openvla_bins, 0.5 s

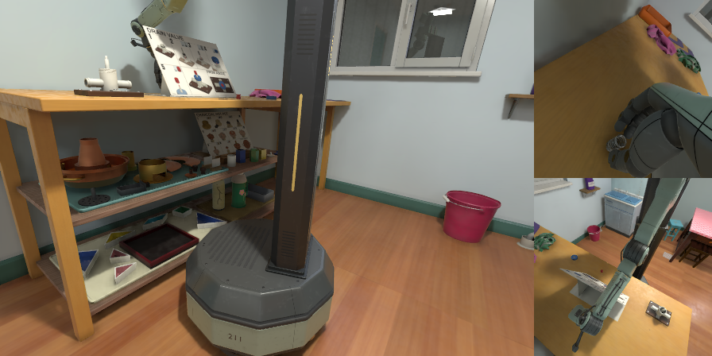R -505 -461 1303, -9 96 26, 60 -16 79, 29, tips 19 32 149, 31 81 150, 8 80 150, -14 48 79. Base. Camera 836, 5 -95 -31

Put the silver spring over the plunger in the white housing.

128 128 128 128 128 128 30 128 133 128 128 123 128 128 122 128 128 128 128 128 128 128
